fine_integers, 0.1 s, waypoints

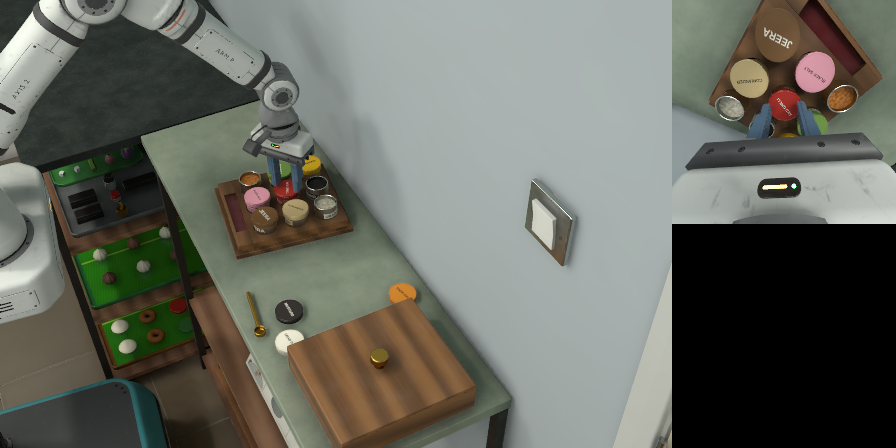R 619 0 73, 1 0 -100, -68 73 -1, 37. Base. Camera 319 -1281 1186, 22 70 -68, 94 -33 -4
61908,5,7298,-11432,29189,-117,3686,0,0,0

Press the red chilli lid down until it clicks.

61839,-16,7203,-11433,29188,-113,3212,-5,0,0
